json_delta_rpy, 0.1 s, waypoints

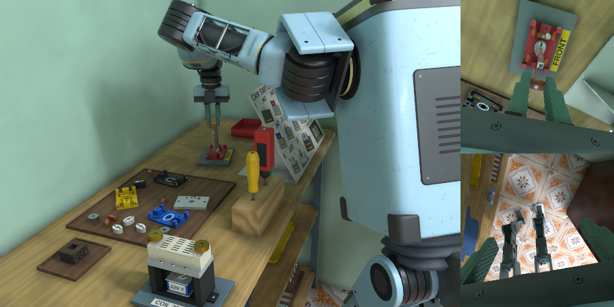R 330 -157 300, 0 0 -100, 0 -100 0, 110. L 545 385 140, 0 1 -100, -31 -95 -1, 19. Base. Camera -723 545 572, 91 -15 -39, -18 -98 -4

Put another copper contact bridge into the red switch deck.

{"right": {"position": {"x": -0.9, "y": 0.6, "z": 0.6}, "rotation": {"roll": 0.0, "pitch": 0.2, "yaw": 0.0}}, "left": {"position": {"x": 1.9, "y": 0.1, "z": -44.3}, "rotation": {"roll": 0.0, "pitch": -0.7, "yaw": -0.4}, "grip": 0.15}, "base": {"forward": 0.1, "left": -0.1, "turn_left": 0.0}}
